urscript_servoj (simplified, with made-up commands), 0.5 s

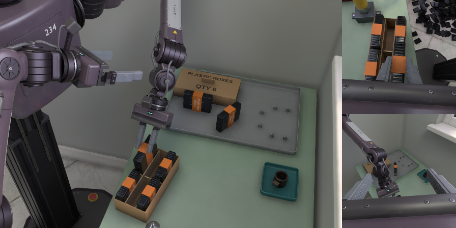R joints 61 26 -26 144 -84 -11 -72, 327 64 478, 29 86 -42, 96 -26 13, 110. L joints 67 78 -101 132 -34 -2 -131, 326 123 130, 11 -62 -78, -99 -16 -2, 27. Torso joints 847. Base. Camera 832 -454 1052, -40 57 -72, 82 58 0
right: servoj([1.0718, 0.4538, -0.4525, 2.5167, -1.4669, -0.1956, -1.2562])
right: rq_move(0)
left: servoj([1.1664, 1.3659, -1.7621, 2.2987, -0.5913, -0.0416, -2.2864])
left: rq_move(193)
set_torso([0.847])
set_base([0.000, 0.000, 0.0000])

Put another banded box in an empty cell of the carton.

right: servoj([1.0704, 0.4544, -0.4518, 2.5164, -1.4663, -0.1951, -1.2581])
left: servoj([1.0541, 1.3517, -1.8154, 2.1693, -0.4193, 0.0715, -2.4241])
left: rq_move(202)
set_base([0.000, 0.000, -0.0002])
